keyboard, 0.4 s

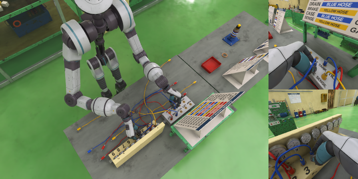R 36 1502 415, 60 79 -15, -23 -2 -97, 1, tips 21 44 152, 24 74 155, 9 56 79. L 331 1496 664, 3 82 -58, -99 -5 -12, 0, tips 21 -44 153, 24 -72 155, 9 -56 78. Base. Camera 1580, 0 88 48, 100 0 0

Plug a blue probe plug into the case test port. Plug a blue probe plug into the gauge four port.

R> r6 z2 thumb -1 -10 3 index -1 11 3 L> r6 s1 z6 thumb -1 20 5 index -4 -21 5 middle 0 1 13
